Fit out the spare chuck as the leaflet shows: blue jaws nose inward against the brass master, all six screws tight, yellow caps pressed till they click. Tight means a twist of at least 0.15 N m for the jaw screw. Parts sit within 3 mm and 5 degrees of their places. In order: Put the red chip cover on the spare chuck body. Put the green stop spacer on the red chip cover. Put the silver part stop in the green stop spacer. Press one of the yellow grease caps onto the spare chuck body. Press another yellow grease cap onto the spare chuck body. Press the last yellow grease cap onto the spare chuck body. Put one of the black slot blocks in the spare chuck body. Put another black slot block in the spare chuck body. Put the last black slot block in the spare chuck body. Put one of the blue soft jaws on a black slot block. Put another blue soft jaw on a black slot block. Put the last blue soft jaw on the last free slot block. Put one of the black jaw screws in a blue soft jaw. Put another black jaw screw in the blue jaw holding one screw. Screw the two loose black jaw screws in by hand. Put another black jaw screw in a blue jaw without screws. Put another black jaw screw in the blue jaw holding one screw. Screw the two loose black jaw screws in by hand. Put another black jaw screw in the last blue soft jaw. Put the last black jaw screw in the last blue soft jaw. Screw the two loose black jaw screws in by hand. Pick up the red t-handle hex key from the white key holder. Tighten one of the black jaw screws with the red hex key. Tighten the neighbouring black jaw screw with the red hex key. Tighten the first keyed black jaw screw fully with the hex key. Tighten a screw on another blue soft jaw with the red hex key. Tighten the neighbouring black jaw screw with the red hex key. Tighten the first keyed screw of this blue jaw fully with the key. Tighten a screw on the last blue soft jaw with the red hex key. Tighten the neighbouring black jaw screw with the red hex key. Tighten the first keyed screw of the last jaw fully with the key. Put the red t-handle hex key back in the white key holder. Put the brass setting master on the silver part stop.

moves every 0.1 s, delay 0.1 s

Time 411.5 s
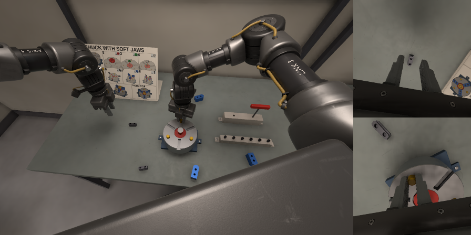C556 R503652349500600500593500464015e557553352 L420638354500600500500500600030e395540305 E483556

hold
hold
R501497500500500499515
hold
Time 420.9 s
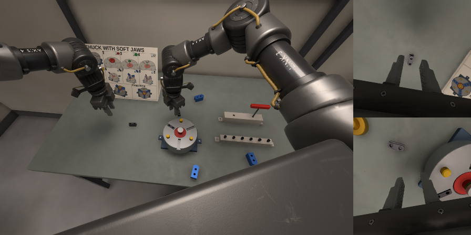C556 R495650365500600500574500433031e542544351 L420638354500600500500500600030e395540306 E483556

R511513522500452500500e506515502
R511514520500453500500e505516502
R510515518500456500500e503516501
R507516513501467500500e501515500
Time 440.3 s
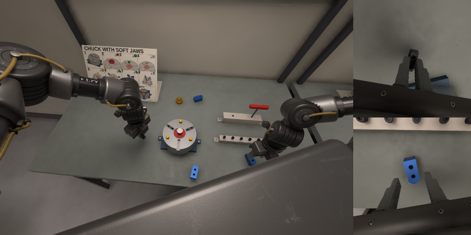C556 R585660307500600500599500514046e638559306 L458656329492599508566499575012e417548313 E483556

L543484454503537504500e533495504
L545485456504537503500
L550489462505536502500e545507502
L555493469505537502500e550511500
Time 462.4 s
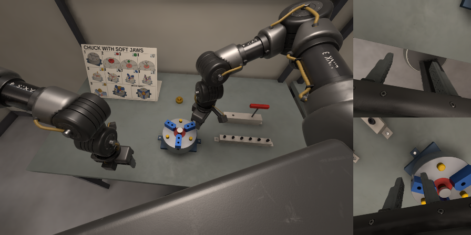C556 R530643337500600500442500419032e586547348 L447638292500600500600500491069e395542305 E483556

R558518492
R553518493
R540519494
R523517497
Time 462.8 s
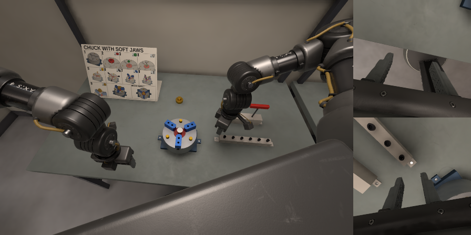C556 R553651334500600500442500419032e607553338 L447638292500600500600500491069e394542305 E483556

R509511499
R502504500
hold
hold
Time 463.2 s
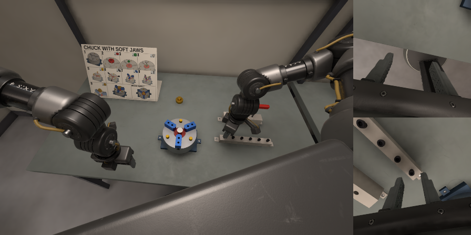C556 R557654333500600500442500419032e610555336 L447638292500600500600500491069e395542305 E483556

R500510500
R500520501
R500522500500501500500
R499518500500501500467
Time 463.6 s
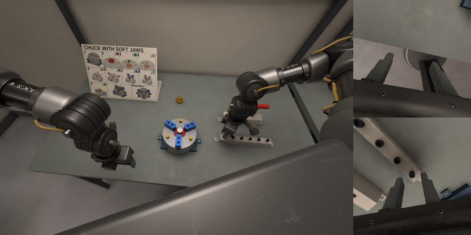C556 R557660334500600500442500419032e609559337 L447638292500600500600500491069e395542305 E483556

R499510500
hold
hold
hold
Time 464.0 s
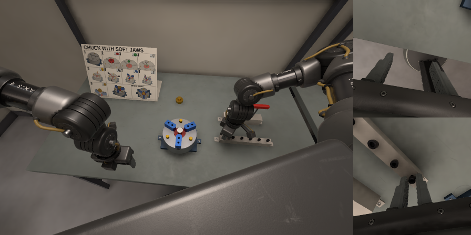C556 R557664334500600500441500419011e608561337 L447638292500600500600500491069e395542305 E483556

hold
R500497500
R500485500
R497470500
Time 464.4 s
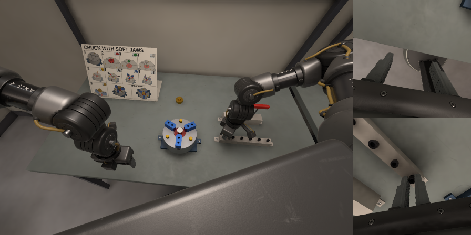C556 R557661333500600500441500419011e609559336 L447638292500600500600500491069e395542305 E483556

R481463500
R463462499500500500500e466474522
R450463500e449472527 Le500499500
R444466501
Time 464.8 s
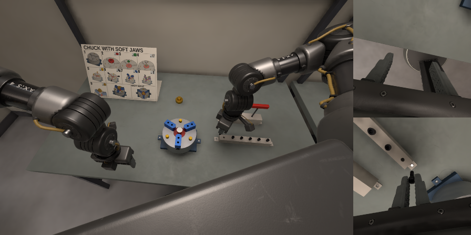C556 R544645334500600501441500419011e597549344 L447637292500600500600500491069e394542305 E483556

R441469501
R441471502
R441476505
R440482508e442483506
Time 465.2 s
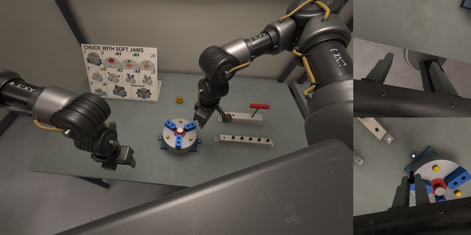C556 R519633335500600500441500419011e572540351 L447638292500600500600500491069e395542306 E483556

R438487511e438478501
R440492512e443482498
R454500510e457495497
R472507506
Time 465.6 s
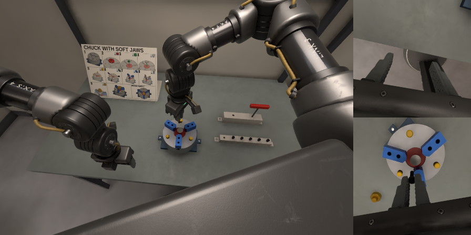C556 R496630340501600500441500419011e549534351 L447638292500600500600500491069e395542305 E483556

R488507503
hold
hold
hold
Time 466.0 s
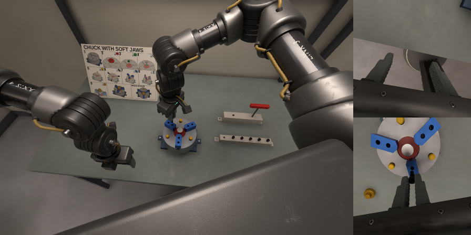C556 R492631340500600500441500419011e545535350 L447637292500600500600500491069e394541305 E483556

R499508499
R499515499
R500516500
R500513501500500500500
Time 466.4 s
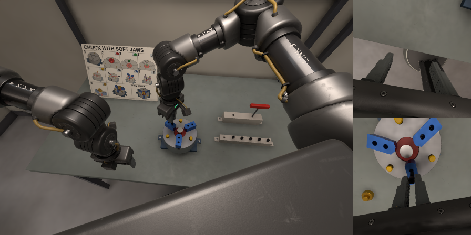C556 R492636340500600500441500419011e545539351 L447637292500600500600500491069e395542305 E483556

R500515500
R500517499
R500515499
R500509500
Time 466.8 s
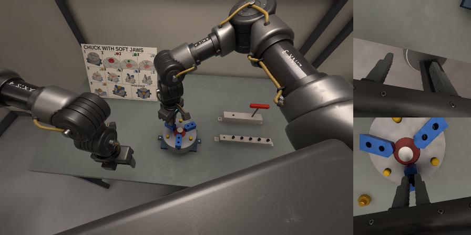C556 R492643340500600500441500419011e544544351 L447637292500600500600500491069e395542305 E483556

R501505500
hold
hold
R500501499500500500516
hold
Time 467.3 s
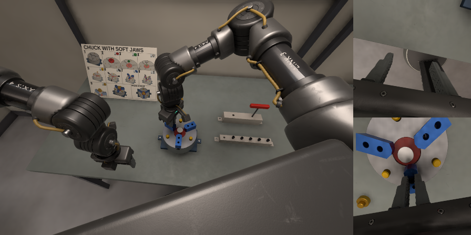C556 R492644340500600501441500419011e544545351 L447637292500600500600500491069e395542305 E483556

hold
hold
hold
R500499500
R504494500500500500506
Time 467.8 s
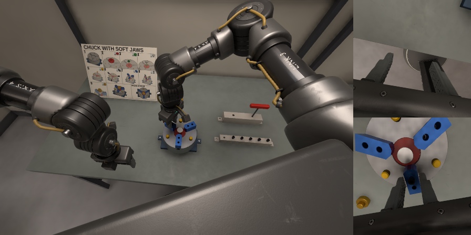C556 R492644340500600500441500419027e544545351 L447637292500600500600500491069e395542305 E483556

R512484499
R528483497e525483501
R548491495
R561501494
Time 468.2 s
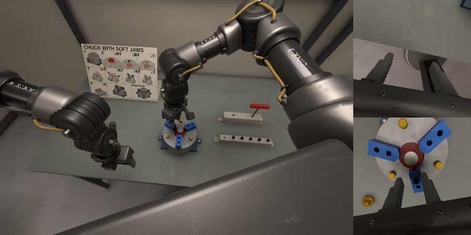C556 R500639339500600501441500419033e556540352 L447638292500600500600500491069e395542305 E483556

R565505494
R565508494e560504492
R564510493
R563511493
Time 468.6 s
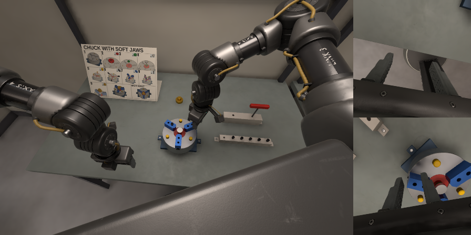C556 R527641337500600501441500419033e582542349 L447637292500600500600500491069e394541305 E483556

R562512493
R563515493
R562517493e565518465
R551518495e551518466 Le500499501
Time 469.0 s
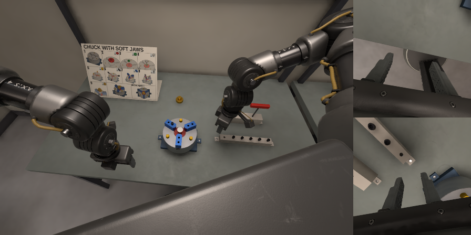C556 R554647334499600500441500419033e610548336 L447637292500600500600500491069e395541305 E483556

R535519497
R519515498
R507507499
hold
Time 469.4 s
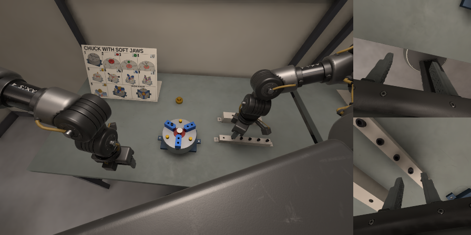C556 R567655332500600500441500419033e620554329 L447638292500600500600500491069e395542306 E483556

hold
hold
R500510501
R500520501
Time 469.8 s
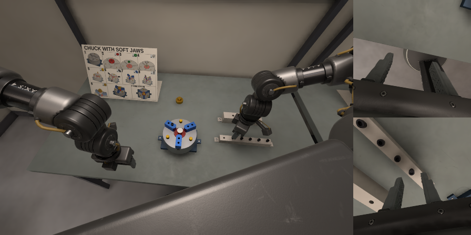C556 R567655332500600500441500419033e619555329 L447638292500600500600500491069e395542306 E483556

R500522501
R500518501500500500467
R500511500
hold
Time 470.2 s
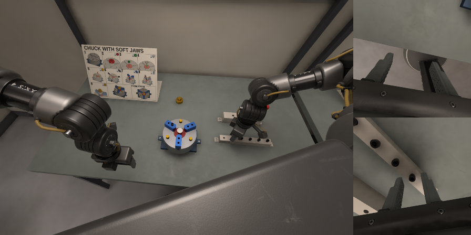C556 R568664333500600500441500419033e618560330 L447638292500600500600500491069e395542305 E483556

hold
hold
hold
R500497500
